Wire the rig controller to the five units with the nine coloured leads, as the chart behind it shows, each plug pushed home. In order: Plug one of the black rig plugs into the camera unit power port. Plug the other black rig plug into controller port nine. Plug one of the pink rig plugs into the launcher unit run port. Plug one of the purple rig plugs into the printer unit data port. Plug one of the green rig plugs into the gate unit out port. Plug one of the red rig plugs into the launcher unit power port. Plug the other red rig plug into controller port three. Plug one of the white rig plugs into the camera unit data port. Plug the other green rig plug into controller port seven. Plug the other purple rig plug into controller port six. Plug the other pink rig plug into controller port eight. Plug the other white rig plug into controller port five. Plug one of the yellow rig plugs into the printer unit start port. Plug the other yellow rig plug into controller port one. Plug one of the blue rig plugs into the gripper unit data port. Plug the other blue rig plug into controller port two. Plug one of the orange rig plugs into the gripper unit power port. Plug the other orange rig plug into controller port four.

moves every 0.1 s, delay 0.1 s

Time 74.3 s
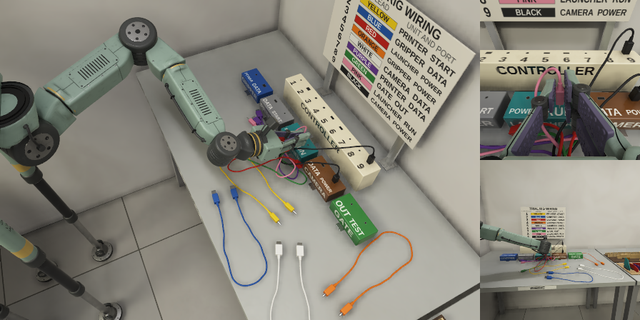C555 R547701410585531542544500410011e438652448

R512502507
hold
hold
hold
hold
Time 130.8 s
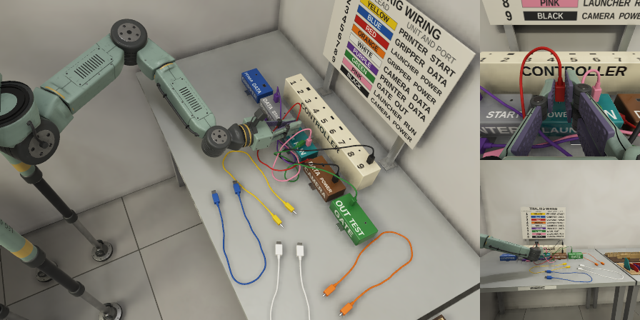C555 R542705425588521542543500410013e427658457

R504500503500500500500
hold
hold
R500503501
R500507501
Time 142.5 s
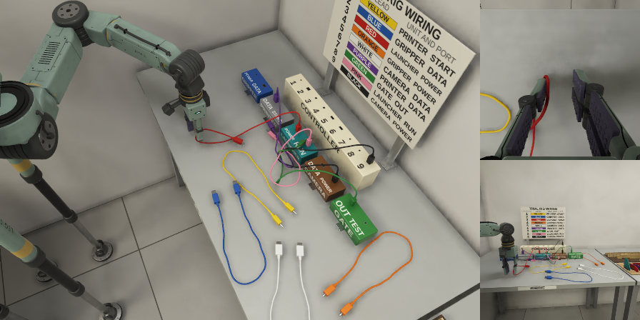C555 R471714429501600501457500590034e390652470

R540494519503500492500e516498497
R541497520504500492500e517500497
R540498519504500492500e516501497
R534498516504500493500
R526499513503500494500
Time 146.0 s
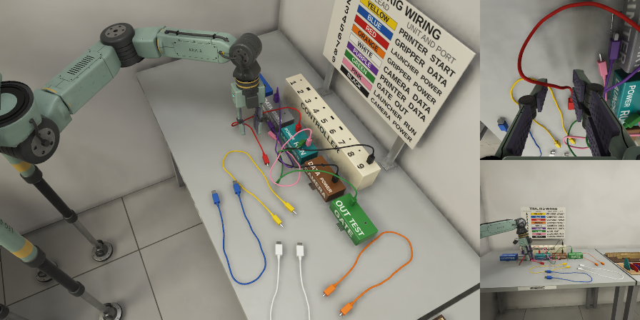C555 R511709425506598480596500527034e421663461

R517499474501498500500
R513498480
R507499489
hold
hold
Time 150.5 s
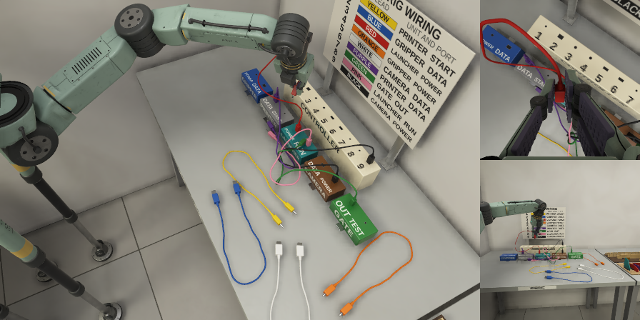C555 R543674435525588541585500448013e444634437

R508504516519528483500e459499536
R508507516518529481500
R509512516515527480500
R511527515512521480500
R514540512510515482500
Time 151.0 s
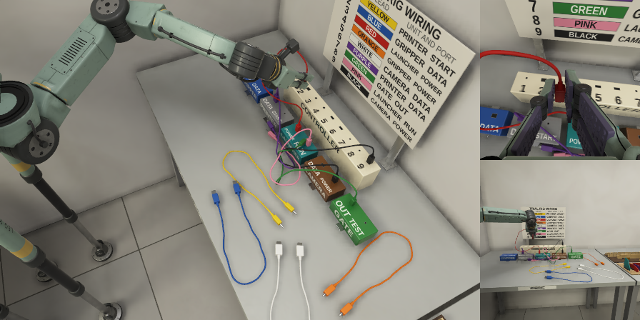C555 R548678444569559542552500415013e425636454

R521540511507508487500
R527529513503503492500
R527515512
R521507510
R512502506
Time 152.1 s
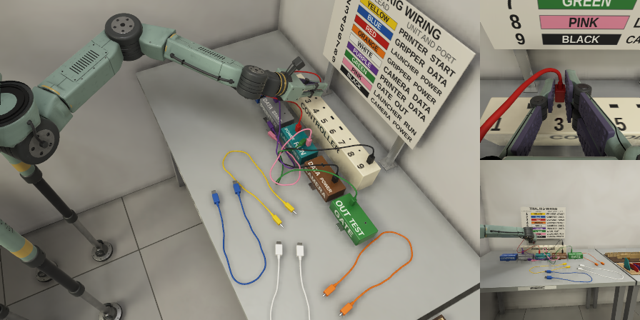C555 R561692451581543539543500410013e427654457

R500510500
R500510500
R500512500500500500500
R500515500
R500517500
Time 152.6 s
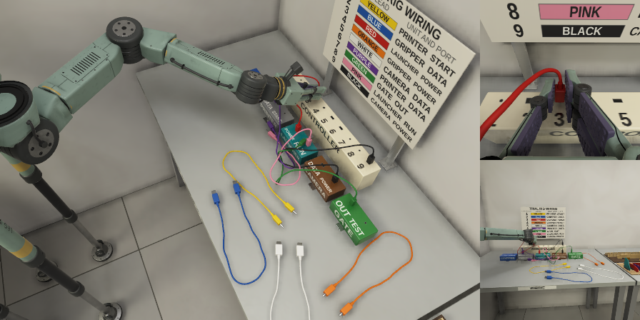C555 R560696451582542539543500410013e427657458

R501516501
hold
R501507501
R501501500
R501500500
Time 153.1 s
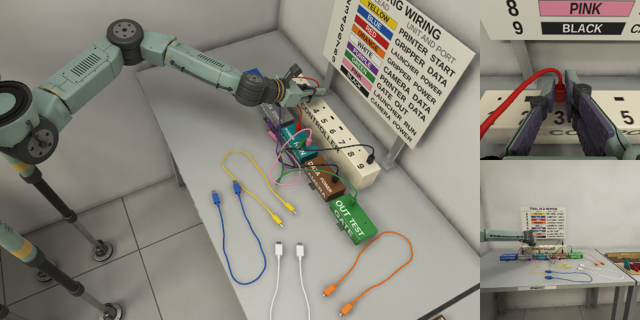C555 R560697451582541539543500410013e426658458

hold
R500500500
hold
R500500500500500500513
R500501500
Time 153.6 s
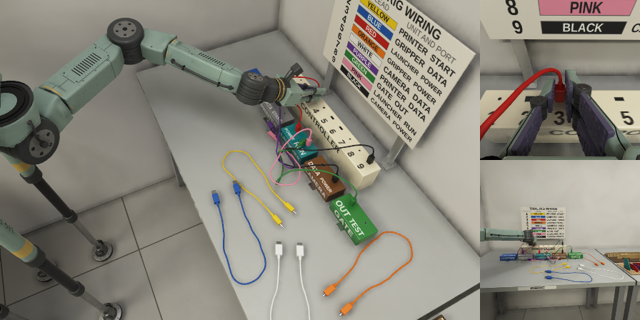C555 R561697451582542539543500410013e427657458

hold
hold
R499500500
R493499497
R485494493499500502500e491487504
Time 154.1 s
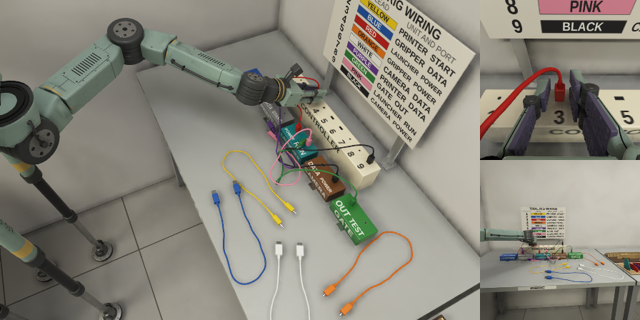C555 R560697451582543539543500410026e427657458

R476479489495500511500e490464501
R472465487490499521494
R475458486486495528500
R483462485484491530500
R490468483482488530500
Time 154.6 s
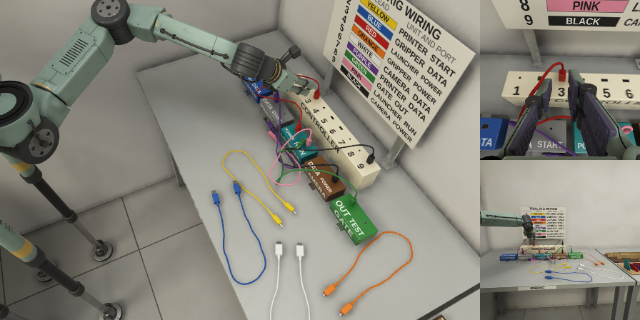C555 R549684445564569534548500412020e423640456

R490475481481484529500
R485481473480480525500
R479488465481476521500
R474496459482472517500e521496475
R471505457483469514500e513500486
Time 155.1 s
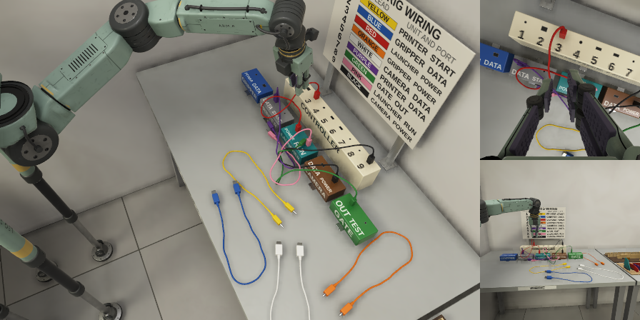C555 R541673433519597518574499433020e441632439

R473521464485467510500e505508500
R478536471488467507500e499516509
R486550482491472504500e497522514
R492554490494478502500e499523513
R496547497497486501500
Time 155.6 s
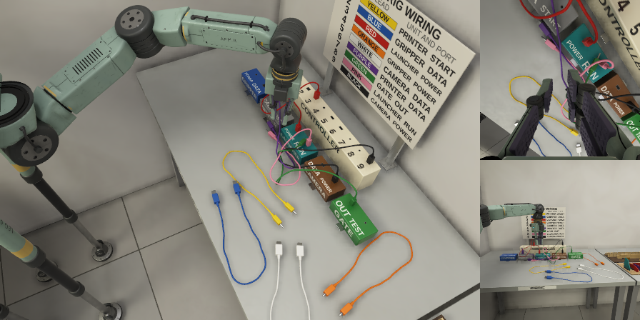C555 R530689418501600502598499479020e443637439

R498534498499493501500
R500518499
R500507500500499500500
hold
hold
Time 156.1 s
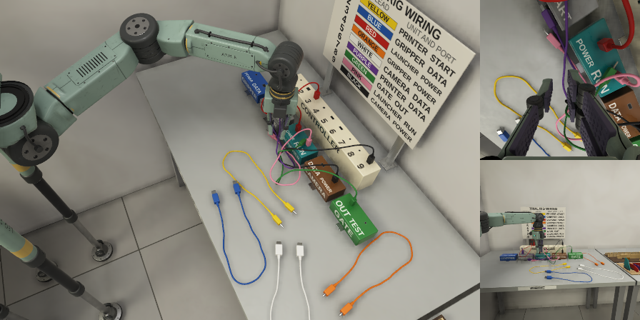C555 R530701417500600500599500489020e443644442

R502505501500501500497
R504512501
R505521501500501500500
R505524499500501500500
R503523494e502509499
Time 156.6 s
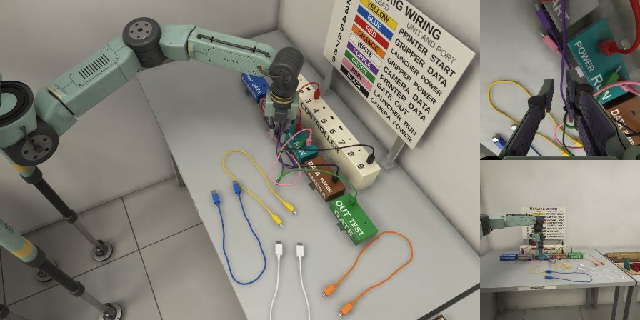C555 R531707418500600500599500488017e444647442

R501520490e501506499
R499517492
R500516497
R500514500
R500510500
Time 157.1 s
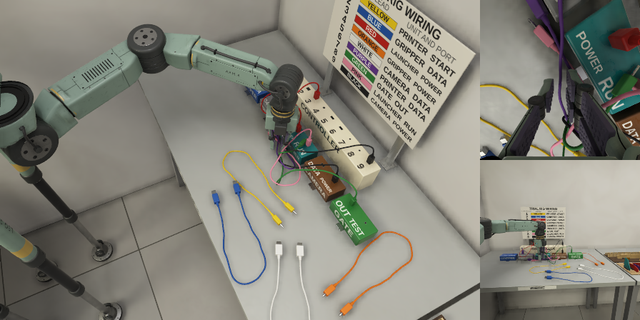C555 R531717415500600500599500487017e445651442

R500505500
hold
hold
R500500500500500500483
hold
hold
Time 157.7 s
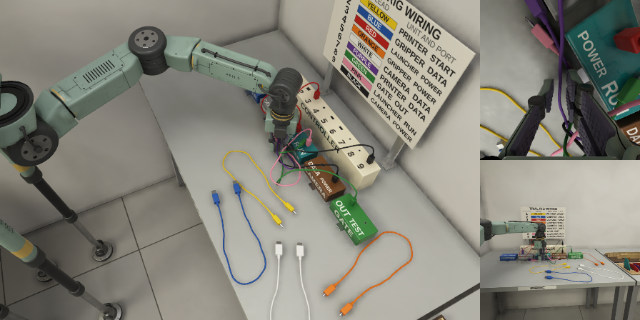C555 R531719415500600500599500487017e445653442

hold
hold
hold
hold
hold
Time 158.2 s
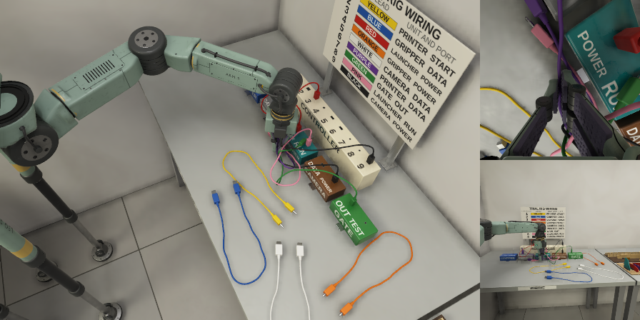C555 R531719415500600500599500487002e445653442

hold
hold
R495498503500494500500
R489496506500486500500
R483494510500478500500e484491514
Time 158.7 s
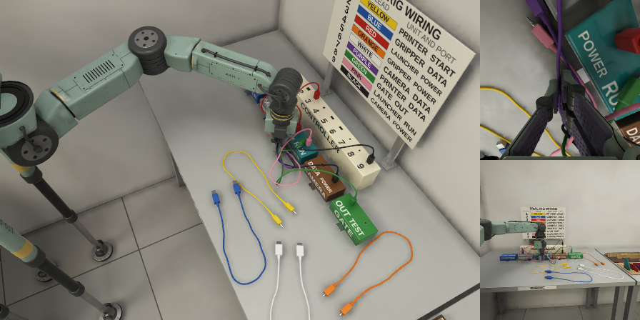C555 R531718415500600500600500490002e445652442

R478493513500472500500e479488517
R475493516500472500500e476489519
R475495518499476500500e477492518
R476496522499482501500e476493517
R475498524500486501500e474495517
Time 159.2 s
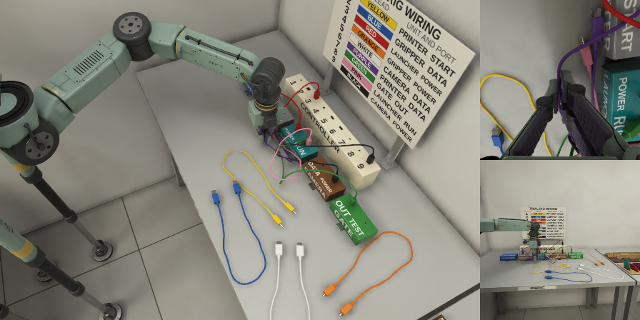C555 R520715422501600500594499533002e434648451

R474499526500489501500e473496517
R474499527500490500500e473496516
R475499527500490500500e471496515
R474499526500490501500e472496513
R474499526500490501500e472496512
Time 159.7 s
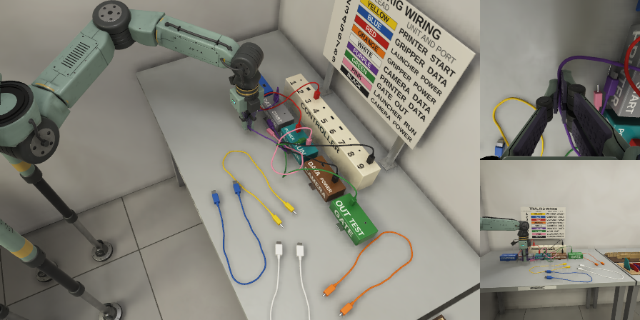C555 R507715435501600500585499552002e420645459

R475499525500491501500e472497511
R479500522500492500500e478497508
R485500516500494500500
R491500509
hold
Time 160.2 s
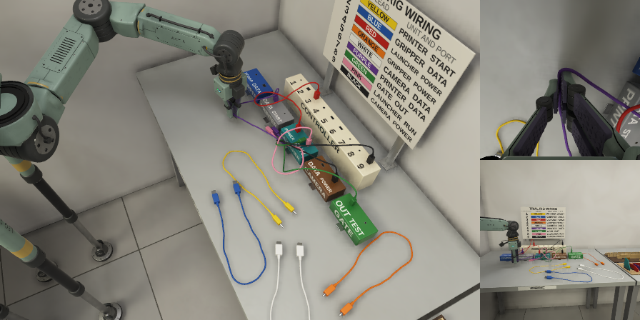C555 R496714446501600500577499564002e407644464

hold
hold
hold
hold
hold
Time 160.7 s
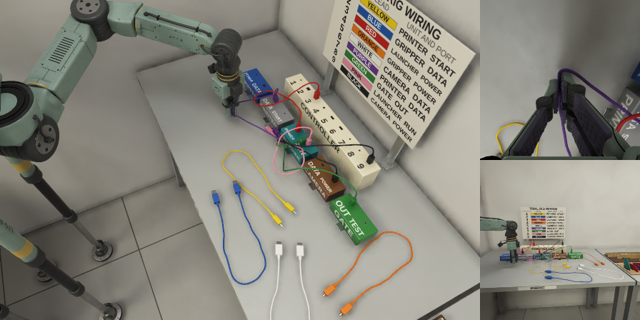C555 R495714447501600500576499565002e406644465

hold
hold
R500500500500499501512
hold
R500500500500500500500
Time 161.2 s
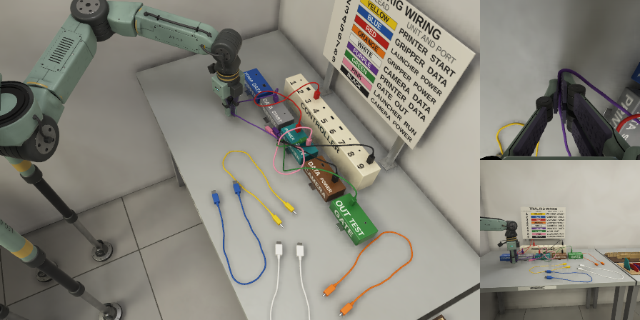C555 R495714447500600500576500565004e406644465

hold
R501501500
R503505497500499500500
R506509494500498500500
R511513488500497500500
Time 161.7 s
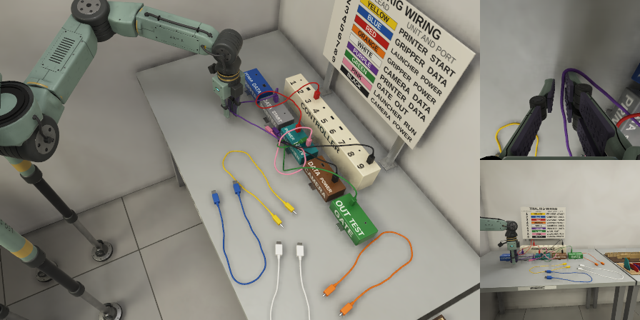C555 R495715447500600500576500566014e407644464

R515515484500496500500
R520512478500497500500e525505491
R523505475e526502489
R525501471e530501486
R525501472e527502486
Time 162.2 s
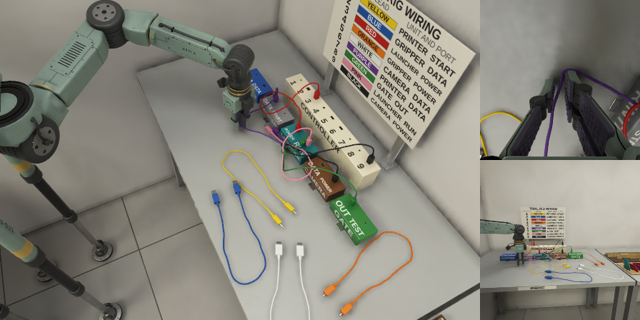C555 R504720438500600500572500569014e417647461

R525501472e528501484
R525501473
R521500476
R515501482
R509500490
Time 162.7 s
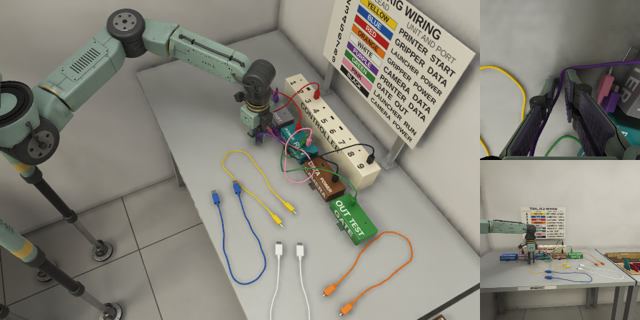C555 R516721424500600500572500569014e431648453

R504500496
hold
hold
R500494499500500500504
R500486499
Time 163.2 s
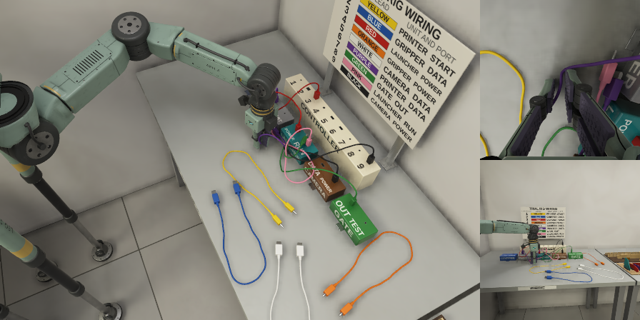C555 R518721421500600500572500569014e434649451

R500475500e497487499
R501469501500501500500e498483497
R507469500500504500500e504485493
R515474499500508500500e511492489
R523482499500512500500e518499485
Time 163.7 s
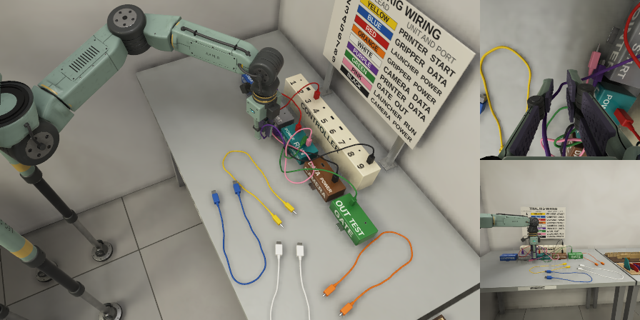C555 R520707421500600500575499566018e434643450

R527489499500514500500e521502482
R523494499500513500500
R517496499500509500500
R508498500500505500500
hold
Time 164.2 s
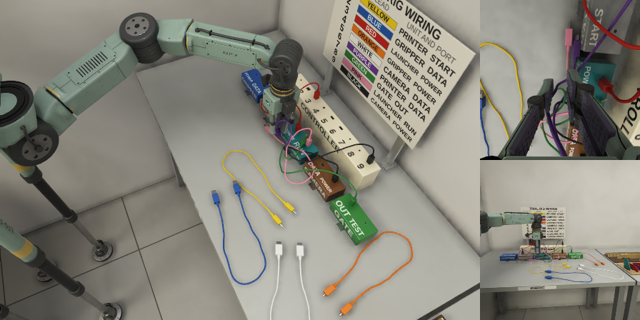C555 R531703421500600500587500550018e443644442

hold
R500500500
R500499500
R499492501
R497485502
R492477501
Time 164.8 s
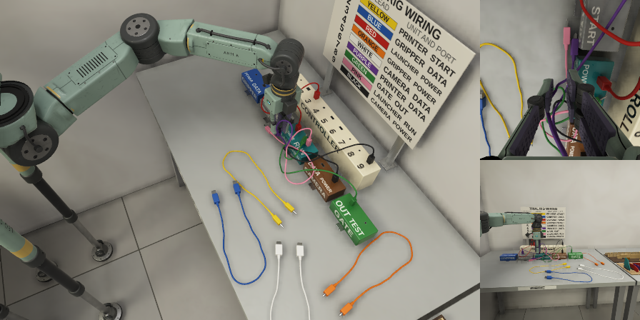C555 R531702421500600500587500549018e443643442

R488473498e491483503
R487476493
R488484491
R493494494
R497498498
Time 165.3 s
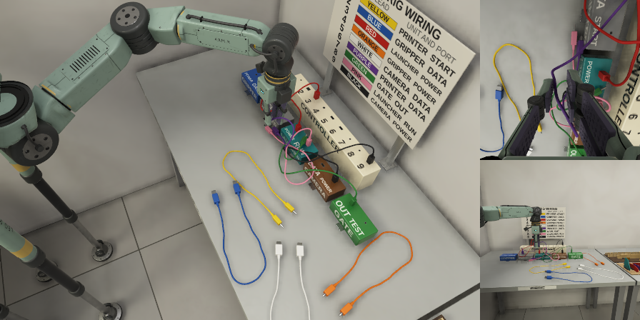C555 R526691419500600500587500549018e439637444

hold
R500500500
R501500499
R505501495
R510502489500501500500
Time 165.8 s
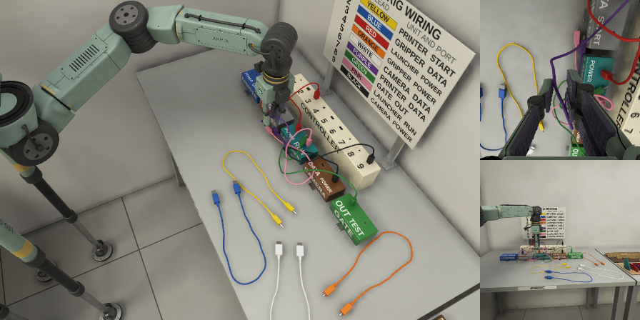C555 R525690418500600500587500549018e439637444

R516504482500502500500
R518505479500503500500
R517507479e517503482
R515509480e514503484
R511512485e510504489
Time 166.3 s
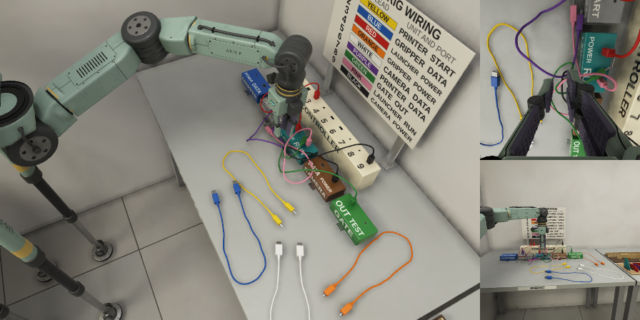C555 R533693409499600500589501546018e446639436

R507515490
R503513496
R501510499
R500505500
hold
